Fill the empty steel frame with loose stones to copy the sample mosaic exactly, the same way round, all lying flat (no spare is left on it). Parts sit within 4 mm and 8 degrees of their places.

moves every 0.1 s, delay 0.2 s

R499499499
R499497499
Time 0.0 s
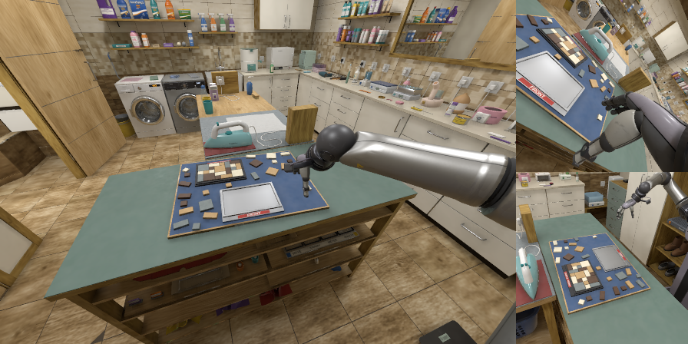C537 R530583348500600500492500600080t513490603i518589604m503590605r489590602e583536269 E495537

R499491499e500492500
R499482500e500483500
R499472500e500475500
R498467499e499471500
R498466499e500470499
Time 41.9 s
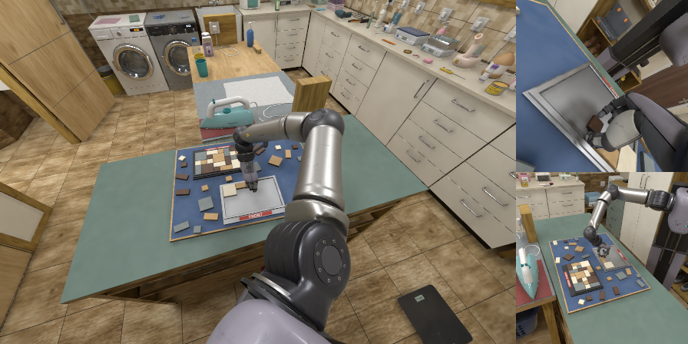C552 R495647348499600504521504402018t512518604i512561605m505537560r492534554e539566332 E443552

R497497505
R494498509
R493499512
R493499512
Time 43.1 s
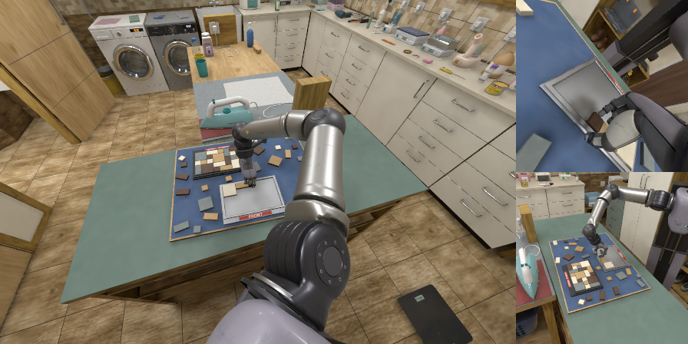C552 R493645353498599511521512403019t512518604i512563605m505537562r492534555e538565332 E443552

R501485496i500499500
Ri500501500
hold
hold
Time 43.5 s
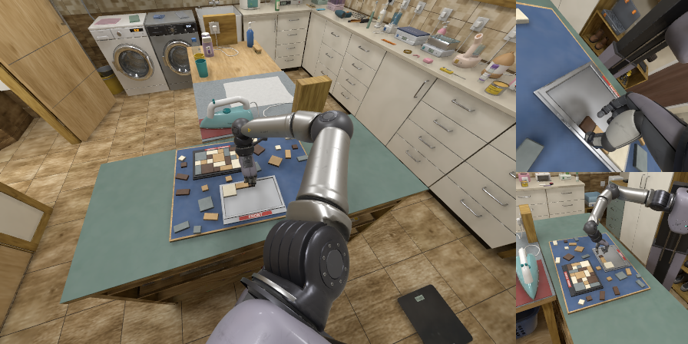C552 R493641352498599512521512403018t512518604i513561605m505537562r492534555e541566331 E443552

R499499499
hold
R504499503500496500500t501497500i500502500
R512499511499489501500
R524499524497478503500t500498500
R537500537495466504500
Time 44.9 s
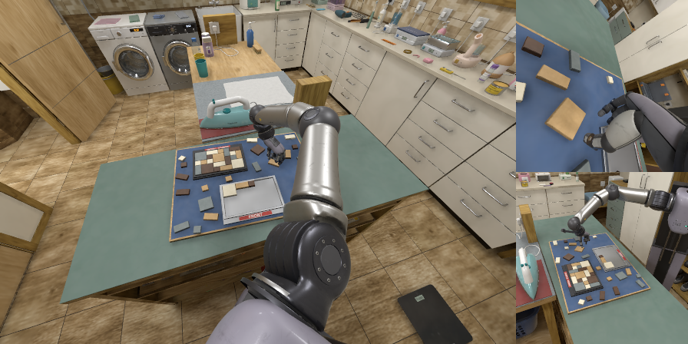C552 R521641380490599489588504453022t512515604i513564605m505537562r492534555e531565334 E443552

R529507531496471497500
R517506518498482498500
hold
hold
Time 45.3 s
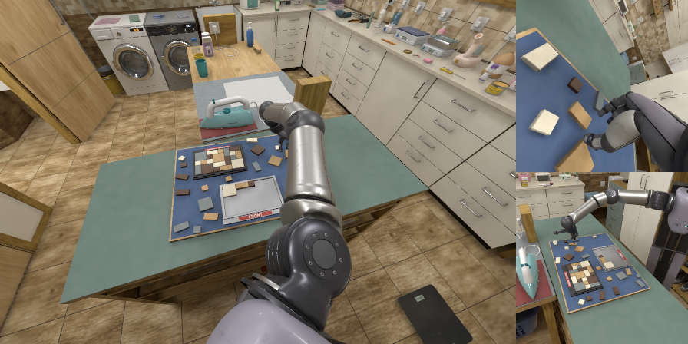C552 R534643393499598479600500494022t512515604i513564605m505537562r492534555e525569335 E443552

hold
hold
R500499499
R499503499500501500500
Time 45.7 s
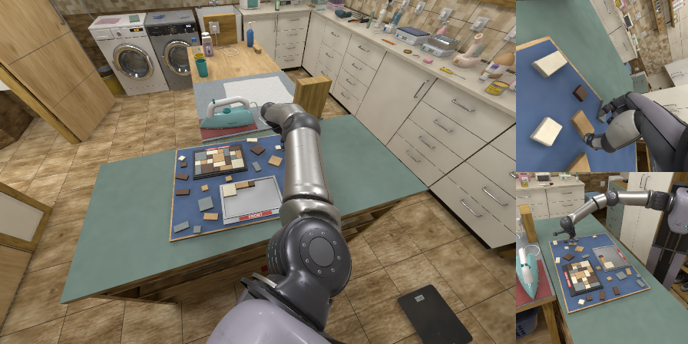C552 R535643394500598479600500497022t512515604i513564605m505537562r492534555e525569335 E443552

R498511499500502500500
R498516499500503500500
R499516499
R499512499
R499508499
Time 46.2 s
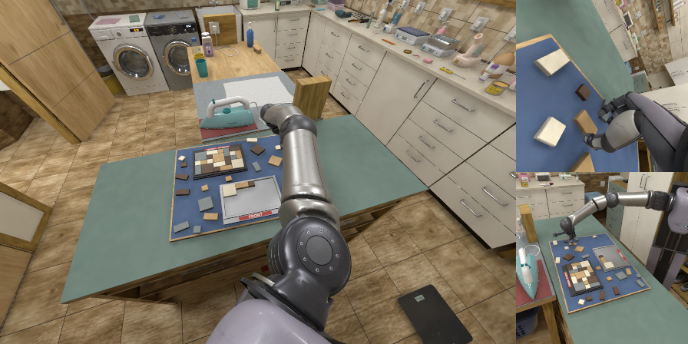C552 R535647394499598479600500495022t512515604i513564605m505537562r492534555e522573335 E443552

hold
hold
hold
hold
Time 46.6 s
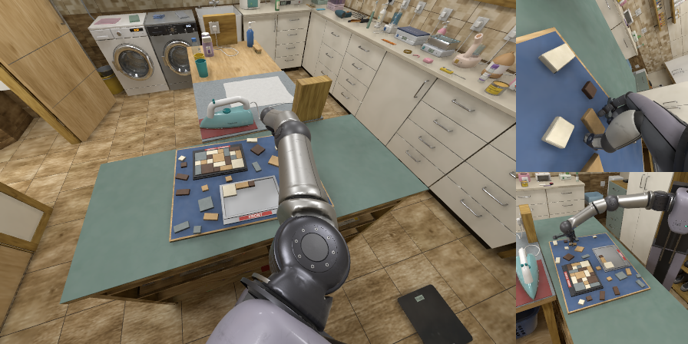C552 R534650395499598479600500494022t512515604i513564605m505537562r492534555e520576335 E443552

Rt500505500i500496500
Rt500511500i500489500
Rt500505499i500495499
Rt501508498i501490498m500500498r500500498
Rt501511497i502487497m500500497
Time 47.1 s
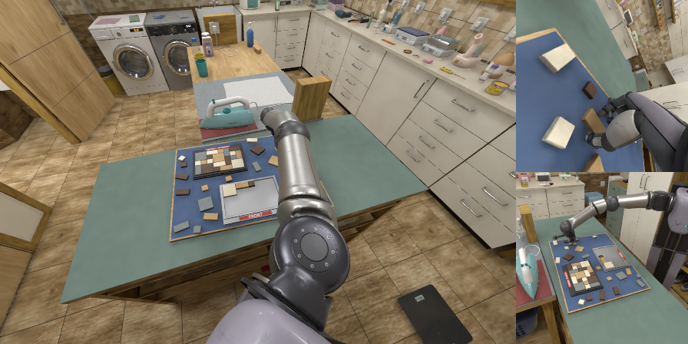C552 R534649395499598479600500494015t512521604i512561606m505537562r492534555e520576335 E443552

Rr500500498
Rt500506499i501492499m500500497r500500498
R500495498t501507499i501492498m500500497r500500498
R499490497t501508498i501491497r500500498
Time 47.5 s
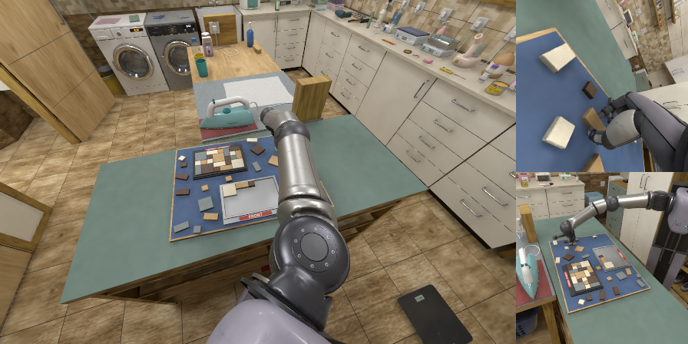C552 R534650395499598479600500494010t513524604i513557605m506537559r492534553e520576335 E443552

R494482492500499500500i501492498m500500497r500500498
R486477484501498500500t500505499i500496499r500500498
R475477471501497500500t500504499i500497499
R464481459500495500500r500501499
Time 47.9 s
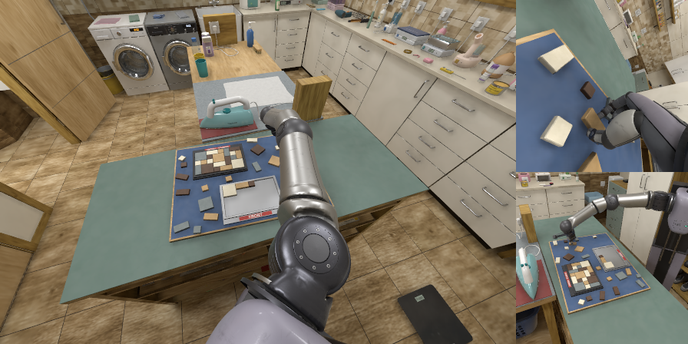C552 R534647393499598479600500495010t513523604i513556605m506537556r492534551e524570335 E443552

R453488448500494500500t500505499i501494499
R445493440500493500500t500506499i501493499r500501499
R440497436500492500500t500507498i501492498m500501499
R438498433500492500500t501509498i501491498r500501498
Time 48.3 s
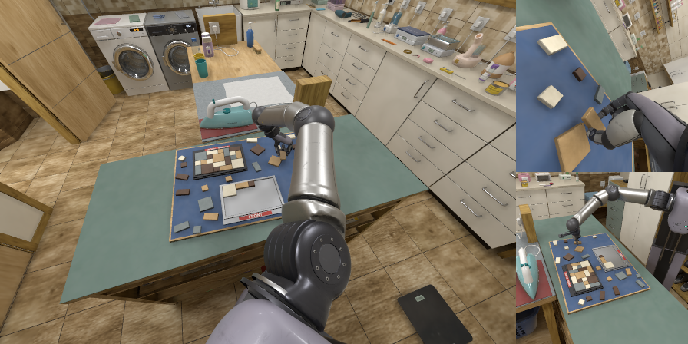C552 R520641380500598480600500501011t513523604i513557605m506537555r492535549e534563333 E443552

R438498432499492500500t501510498i501490498m500501498
R439499432499493500500t501511497
R439499432499493500500i502489497
R439500432499493500500
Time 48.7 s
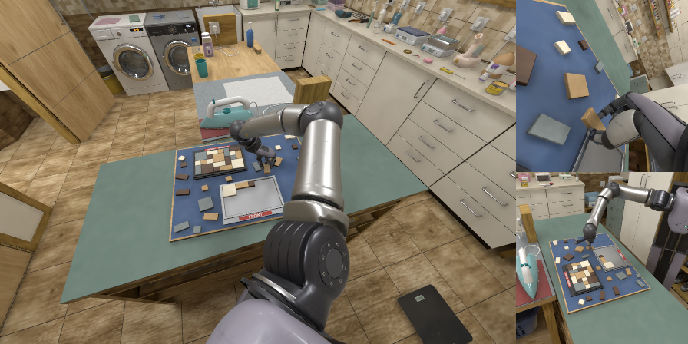C552 R504641362502598480600500508011t513524604i513556605m506538553r492536547e531559333 E443552

R443500436499493500500
R448501442499493500500
R458502452
R468504463498496501500
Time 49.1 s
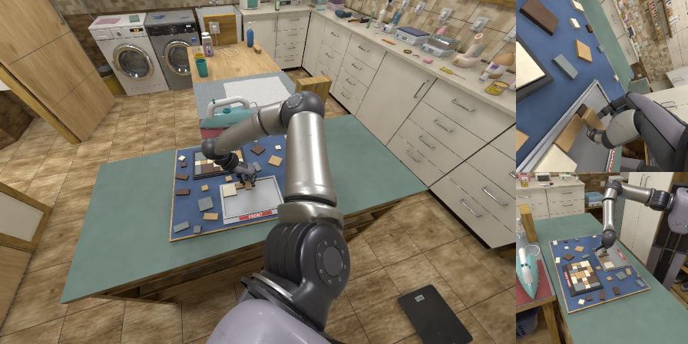C552 R485641343504598481599499516011t513524604i514556605m506538553r492536547e517554334 E443552

R480504476
hold
Rt501508498i500493498
R499500497500500500500t501505499i500496499m500500501
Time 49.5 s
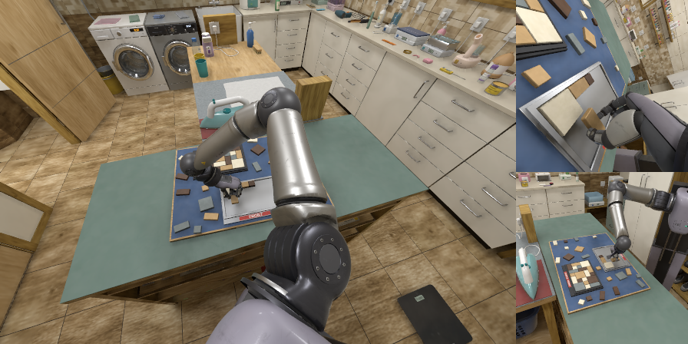C552 R476642332504598480598500520011t513524604i514556605m506538553r492536547e509554333 E443552

Rm500499502r500499501
Rt500504499r500499502
R499500499m500499502
R499505499
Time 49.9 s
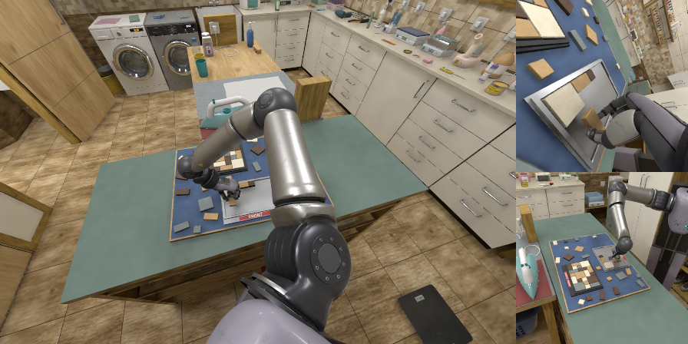C552 R475642332504598480598500521011t513523604i513557605m506537554r492535548e508554333 E443552

R499510499
R499512499
R500512499
R500509499
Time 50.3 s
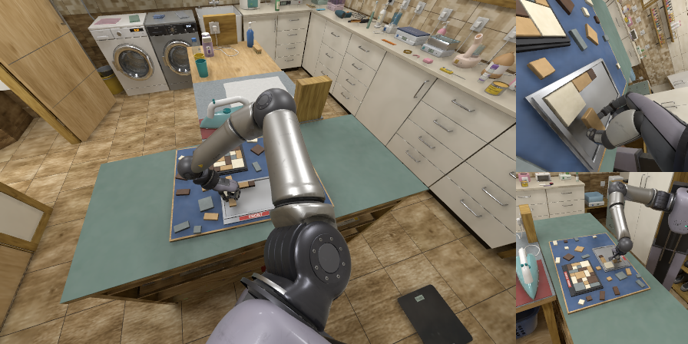C552 R475644332504598480598500520011t513523604i513557605m506537555r492535549e507555333 E443552

R500507499
hold
hold
hold
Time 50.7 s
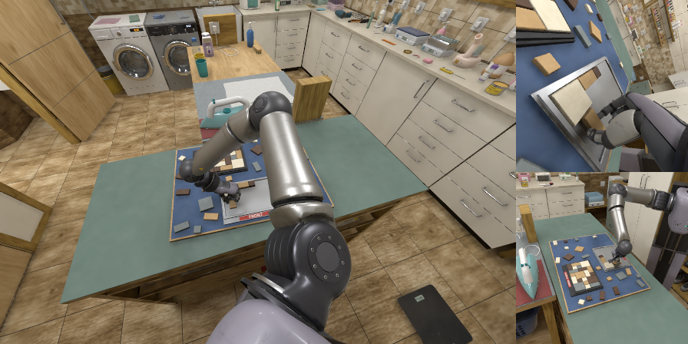C552 R475647332504598480598500521011t513523604i513557605m506537555r492535549e506556333 E443552

hold
Rt500502500i500498500
Rt501500500i500500501
Rt500498500i500502500
Rt500497500i500503500
Rt500496500i500504500
Rt500497500i500503500
Ri500503500
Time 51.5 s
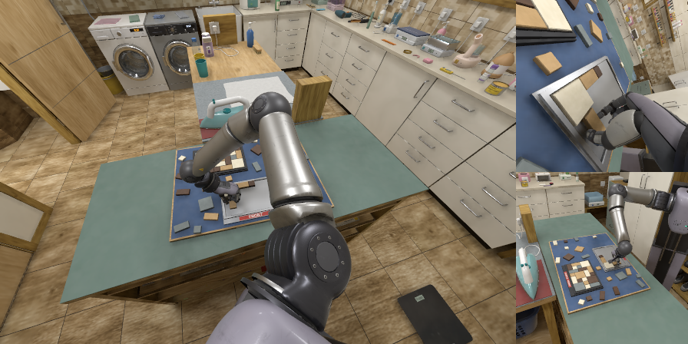C552 R475648332504598480598500521015t513520604i513559605m506537555r492535549e506556334 E443552

Ri500503500
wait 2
R501499498500500502500
R503497495499500505500
R503496494498500508500
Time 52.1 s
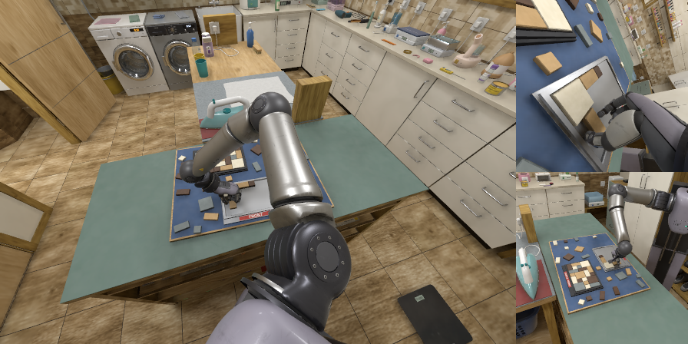C552 R475647331504598480598501521018t513518604i513562605m506537555r492535549e506556334 E443552

R503495495498500509500m500500501r500500501
R498496497498500508500t500499500i500499500m500500504r500499503
R493497498499500506500m500500505r500499504
R488498498m500500505r500499504
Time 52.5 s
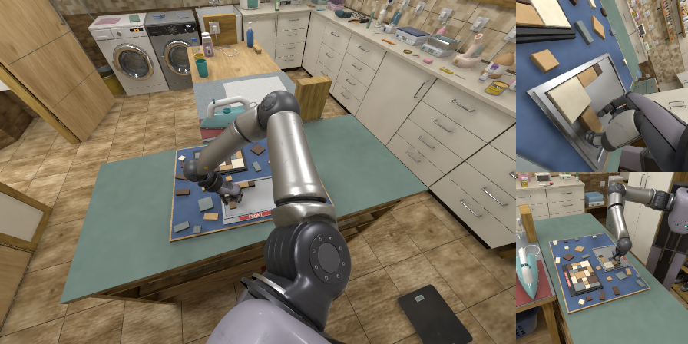C552 R475646330495597478597510520018t513518604i513562606m506536558r492535551e512555334 E443552

R486499499t500499500r500499503
R486499499
R487499499r500500501
R490500499
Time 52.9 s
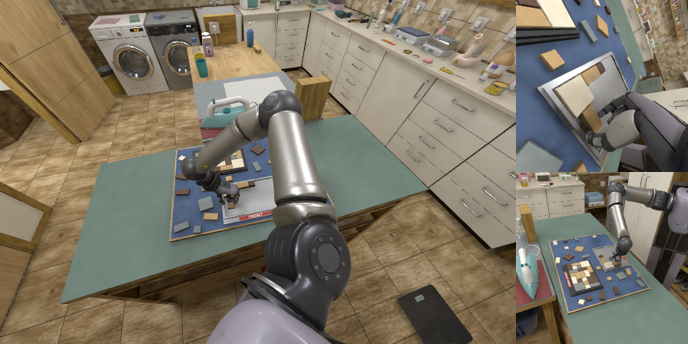C552 R471646330493597478597512520019t512517604i513562606m506536562r492533554e510555334 E443552

R493500498
R498499499
R503497500500500500500
R505492500
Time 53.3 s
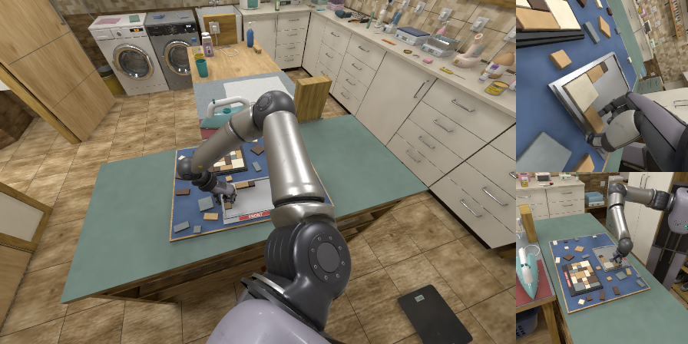C552 R469646330493597477597512520020t512517604i513564606m506537562r492534555e508555334 E443552

R506483500i500497499
R505481500
R503485499i499500500m500500501
Ri500501500r500500501
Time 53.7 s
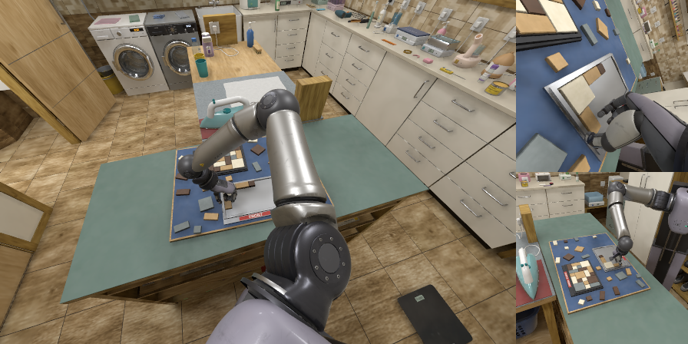C552 R471642330493597477597512520019t512517604i513560605m506537562r492534555e511554334 E443552

R500496499
hold
hold
hold
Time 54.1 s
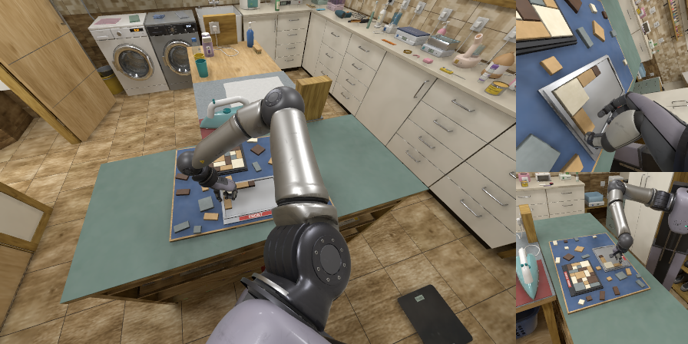C552 R471641330493597477597512520019t512517604i513562605m506536562r492534556e512553333 E443552

R492500491504502499500t500498500i500502500
R483500481509504499500
R469500467516506498500
R458499455521508498500
R451500447524509498500
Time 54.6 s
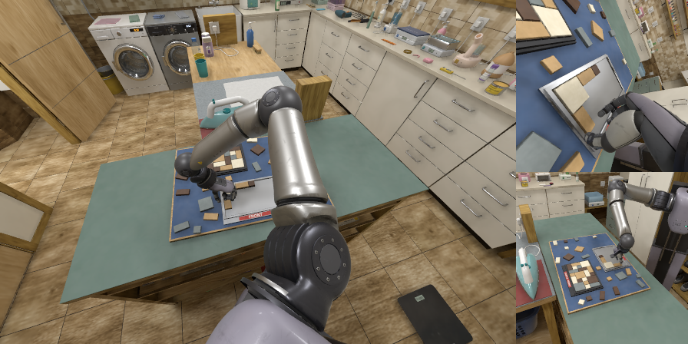C552 R468641328493598482598510519021t512516604i513563605m506537562r492534556e506552332 E443552

R450501445525509497500
R456506450522508497500
R465510459518506498500
R478509473511504499500
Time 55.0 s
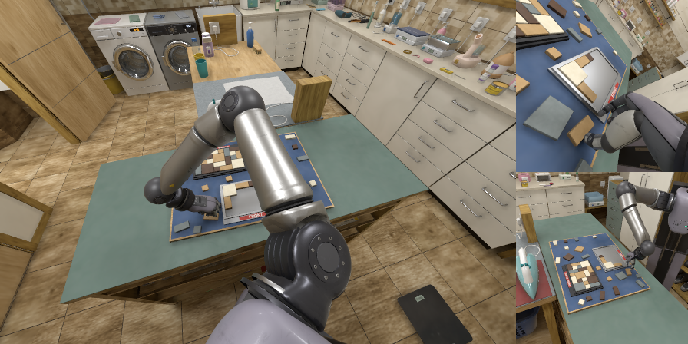C552 R454641314496600508599503511022t512515604i513563605m506537562r492534556e482550324 E443552

R489506485
hold
R499500497501500500500
hold
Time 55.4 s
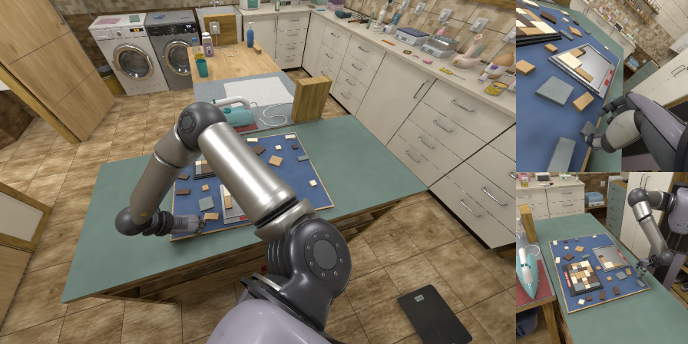C552 R447644307499598520600500507022t512515604i513563605m506537562r492534556e473553318 E443552

R500499499
R500501499
R501507500
R502513500500501500500
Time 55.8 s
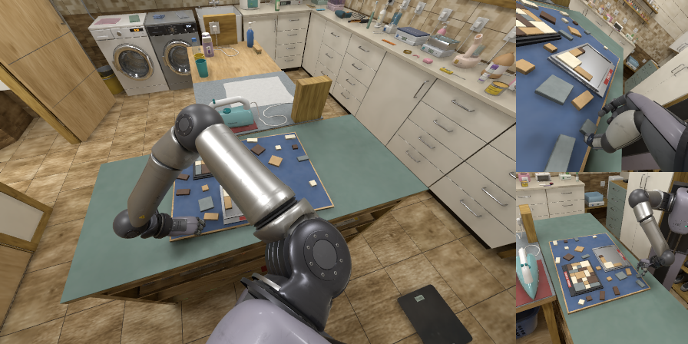C552 R447644306499598521600500507022t512515604i513563605m506537562r492534556e472553317 E443552

R501516500
R501514499
R501510499
R500506499
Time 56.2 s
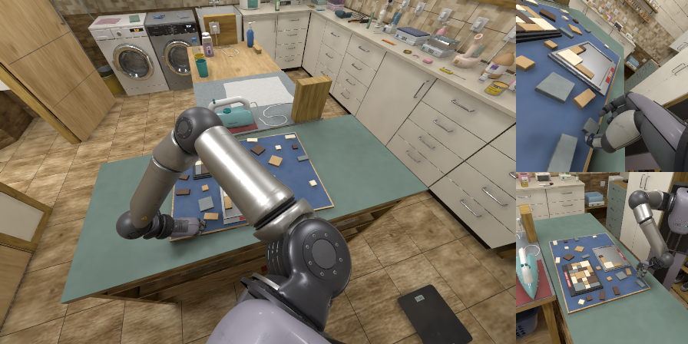C552 R447647306499598521600500507022t512515604i513563605m506537562r492534556e471555317 E443552

R500503499
hold
hold
hold
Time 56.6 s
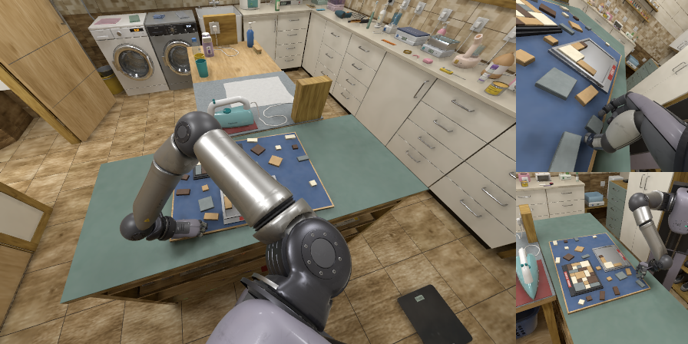C552 R447650306499598521600500506022t512515604i513563605m506537562r492534556e471557317 E443552

hold
Rt500504500i500497500
Rt500511500i500489500
Rt500504500i500497500m500500499r500500499
Rt501509499i501493499m500500498r500500498
Rt501513497i502490497m500500497r500500497
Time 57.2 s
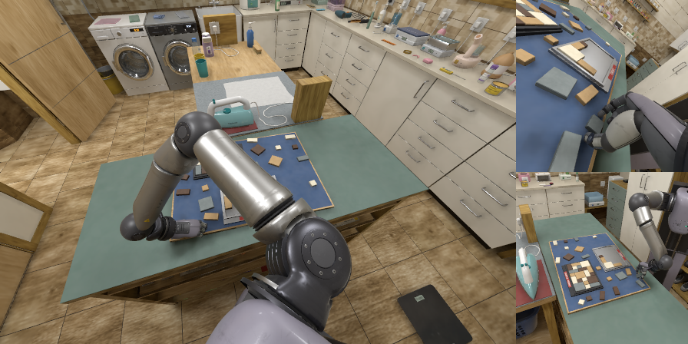C552 R447650306499598521600500506015t513519605i513558605m506536562r492534556e471556317 E443552

Rt501509498i501493498
Ri500494499m500500497r500500498
R500495499t500507499r500500498
R502490500m500500497r500500498
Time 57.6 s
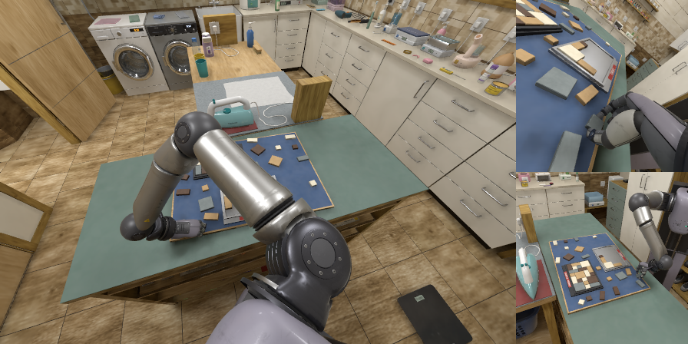C552 R447650306499598521600500506011t513523604i514556605m506537560r492534553e471557317 E443552

R508483506500499500500t500504499i501496499r500500498
R518478515500498500500t500503499m500500497r500500498
R531478527500496500500r500501499
R543481536500495500500i500497499m500500499
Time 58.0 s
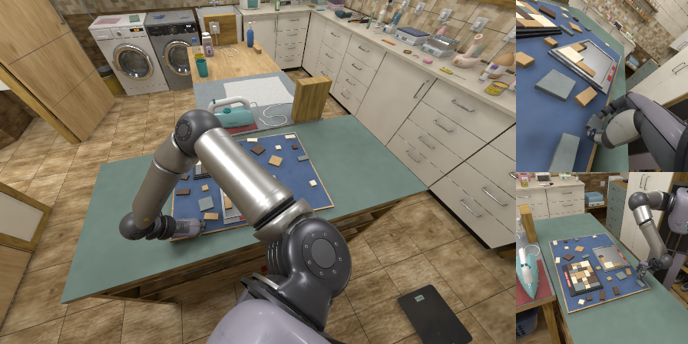C552 R448647307499598521600500507011t513523604i513556605m506537556r492534551e474553319 E443552

R550488542500494500500m500500501
R554493545500494500500
R554497546500493500500t500506499i500495499e560492522
R553499545500493500500t501507499i501494499m500501499r500501499e562496519
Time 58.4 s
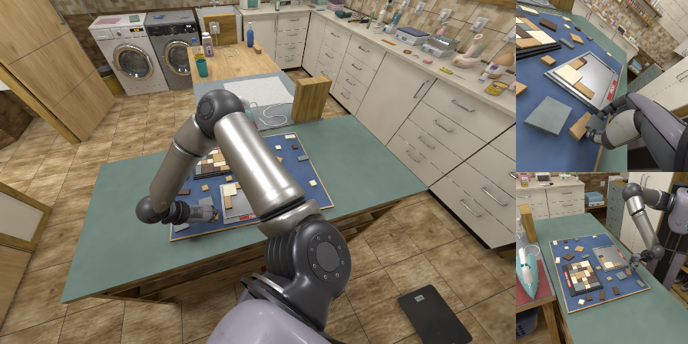C552 R463641320497598521599500513012t513522604i513557605m506537556r492535550e488547326 E443552

R547501538500494499500t501508499i501493499
R537503530t501508498i501491498m500501498r500501498
R524503518501497499500t500509498i501490498m500500498
Rt500508498i501491498
